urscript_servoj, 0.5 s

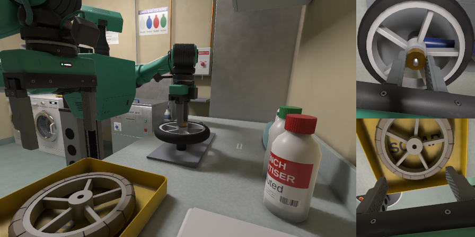R joints 106 88 -88 107 96 -107 24, 446 -551 158, 1 0 -100, -7 -100 0, 89. L joints 108 -13 -103 66 -67 82 67, 553 -217 111, 1 0 -100, 15 99 0, 29. Torso joints 585. Base. Camera 710 -753 248, -30 93 -22, 95 31 2
servoj([1.8537, 1.5361, -1.5272, 1.8666, 1.6750, -1.8710, 0.4201]) # right
rq_move(48) # right
servoj([1.8893, -0.2326, -1.7930, 1.1454, -1.1711, 1.4347, 1.1627]) # left
rq_move(188) # left
set_torso([0.585])
set_base([0.000, 0.000, 0.0000])

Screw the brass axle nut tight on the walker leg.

servoj([1.8542, 1.5361, -1.5269, 1.8677, 1.6752, -1.8716, 0.4212]) # right
servoj([1.8347, -0.2221, -1.7169, 1.1480, -1.2623, 1.4886, 0.1428]) # left
rq_move(253) # left
set_base([0.000, 0.000, 0.0002])
